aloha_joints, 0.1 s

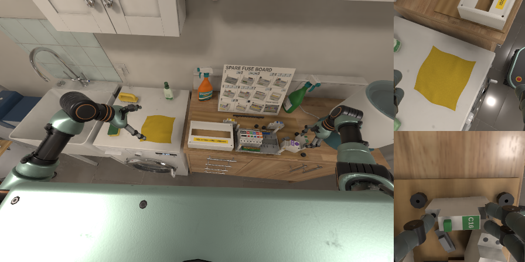R joints 23 44 51 40 -84 155, 463 -616 75, 0 0 -100, -100 3 0, 58, tips 0 -38 145, 12 37 147, -12 37 147. L joints -3 52 131 62 -83 50, 438 269 257, 35 -32 -88, -92 -32 -25, 126, tips 0 75 145, 12 -74 147, -12 -74 147. Torso joints 926. Base. Camera 119 1 760, 49 1 -87, 3 -100 0
[-0.056, 0.900, 2.281, 1.075, -1.451, 0.867, 1.00, 0.000, 0.075, 0.145, 0.012, -0.074, 0.147, -0.012, -0.074, 0.147, 0.410, 0.770, 0.893, 0.696, -1.464, 2.713, 0.46, 0.000, -0.038, 0.145, 0.012, 0.037, 0.147, -0.012, 0.037, 0.147, 0.926, 0.000, 0.000, 0.000]

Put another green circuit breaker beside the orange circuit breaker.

[-0.055, 0.899, 2.280, 1.074, -1.451, 0.867, 1.00, 0.000, 0.075, 0.145, 0.012, -0.074, 0.147, -0.012, -0.074, 0.147, 0.405, 0.772, 0.900, 0.699, -1.466, 2.717, 0.46, 0.000, -0.037, 0.145, 0.012, 0.038, 0.146, -0.012, 0.037, 0.147, 0.926, 0.000, 0.000, -0.001]
